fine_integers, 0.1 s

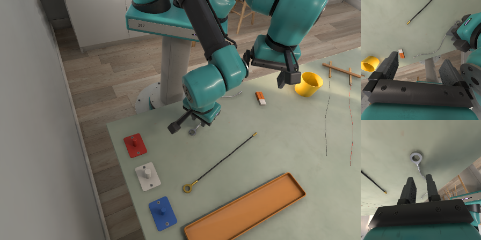R 677 156 47, -26 14 -96, -50 -87 1, 26. L 638 283 212, 0 0 -100, 0 -100 0, 94. Camera 1097 92 596, -58 0 -81, -14 99 10
67711,15615,4710,-29351,7863,4452,2581,63799,28302,21158,31410,-3,-2,9400

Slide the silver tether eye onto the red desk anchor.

67650,15688,3086,-29288,7913,4468,2581,63800,28295,21158,31410,-5,-2,9400
